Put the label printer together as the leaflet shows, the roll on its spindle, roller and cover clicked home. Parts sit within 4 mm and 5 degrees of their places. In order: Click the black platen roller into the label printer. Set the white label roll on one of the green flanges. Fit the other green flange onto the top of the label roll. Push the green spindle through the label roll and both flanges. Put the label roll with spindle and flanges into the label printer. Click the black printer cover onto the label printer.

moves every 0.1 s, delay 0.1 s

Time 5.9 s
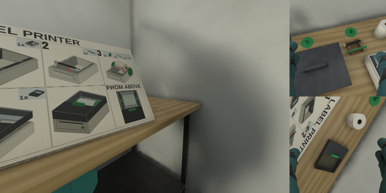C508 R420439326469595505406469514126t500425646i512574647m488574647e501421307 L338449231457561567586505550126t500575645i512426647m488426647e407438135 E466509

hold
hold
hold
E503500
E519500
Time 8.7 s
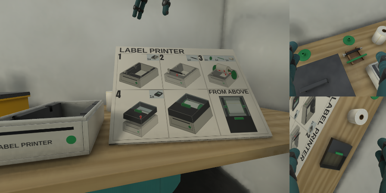C507 R503439355480595524437469571126t500425646i512574647m488574647e551422288 L378449336510558581598506484126t500575645i512426647m488426647e369439216 E506507

B494535460
B494537459
B494538458
B494538458
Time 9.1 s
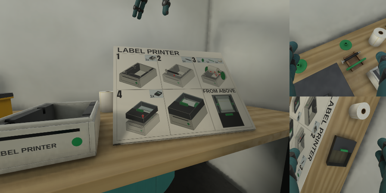C507 R503439355480595524437468571126t500425646i512574647m488574647e551422288 L378449336510558581598506484126t500575645i512426647m488426647e369439216 E506507

B494537458
B494536459
B495534461
B495532464
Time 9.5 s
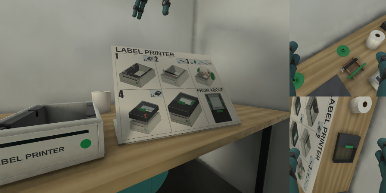C507 R503439355480595524437469571126t500425646i512574647m488574647e552422288 L378449336510558581598506483126t500575645i512426647m488426647e369439216 E506507

B495529467
B495526470
B496523474
B497519479
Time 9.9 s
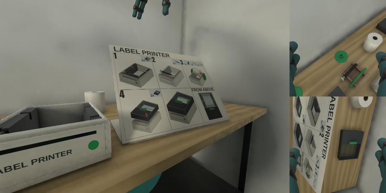C507 R503439355480595524437469571126t500425646i512574647m488574647e552422288 L378449336510558581598506483126t500575645i512426647m488426647e369439216 E506507

B497515484
B498510489
B499505494
hold
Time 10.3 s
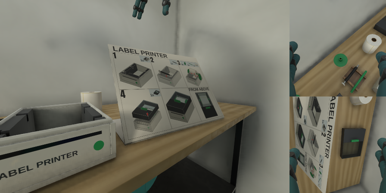C507 R503439355480595524437469571126t500425646i512574647m488574647e552422288 L378449336510558581598506483126t500575645i512426647m488426647e369439216 E506507

hold
hold
hold
hold
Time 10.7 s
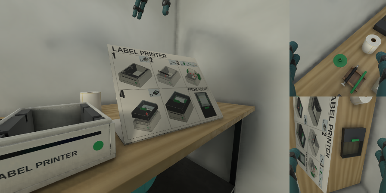C507 R503439355480595524437469571126t500425646i512574647m488574647e551422288 L378449336510558581598506483126t500575645i512426647m488426647e369439216 E506507

hold
hold
L502510501495504501500t500492500i500508500m500508500
L504521502489508502500t500488500i500512500m500512500
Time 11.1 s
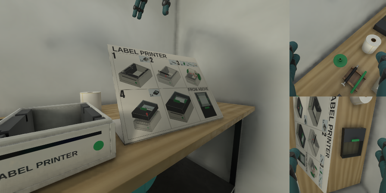C507 R503439355480595524437469571126t500425646i512574647m488574647e552422288 L378449336511558581598506483126t500575645i512426647m488426647e369439216 E506507

L508534504483513504500t500489500i500511500m500511500
L512543505478516506500t500491500i500511500m500511500
L514546506476518508500t500493500i500511500m500511500
L514545507476518510500t500494500i500511500m500511500
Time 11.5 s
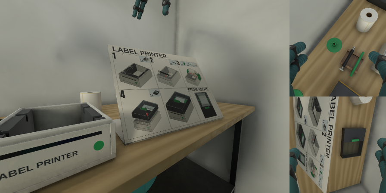C507 R503439355480595524437469571126t500425646i512574647m488574647e552422288 L382466337520579558592505461103t500561646i512441647m488441647e367440227 E506507

L515545507477518512500t500494500i500511500m500511500
L517547508478518513500t500494500i500511500m500511500
L518550508480517513500t500493500i500511500m500511500
L518552508482515513500t500492500i500511500m500511500
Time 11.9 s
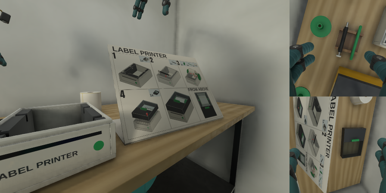C507 R503439355480595524437469571126t500425646i512574647m488574647e552422288 L389487339516596522577502436083t500554646i512454647m488454647e367446250 E506507

L517552507486513512500t500491500i500512500m500512500e510519539
L515551506490510510500t500491500i500512500m500512500
L510541504494506507500t500491500i500505500m500505500
L504531501497503503500t500491500i500505500m500505500
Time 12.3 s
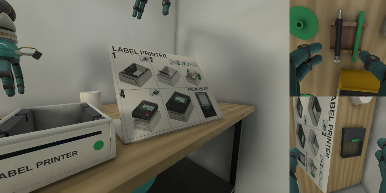C507 R503439355480595524437469571126t500425646i512574647m488574647e551422288 L396511341501600501564500423058t500543646i512468647m488468647e371457269 E506507

L501516500499501501500t500489500
Lt500496499i500505499m500505499
Lt500483495i500515496m500515496
Lt500496499i500502499m500502499
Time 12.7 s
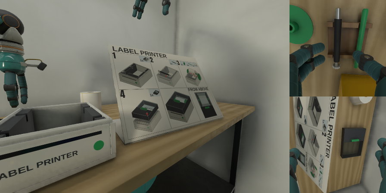C507 R503439355480595524437469571126t500425646i512574647m488574647e551422288 L396515341500600500563500422046t500534646i512471647m488471647e371458270 E506507

Lt500484496i500509498m500509498
Lt500504502i500492502m500492502
hold
hold
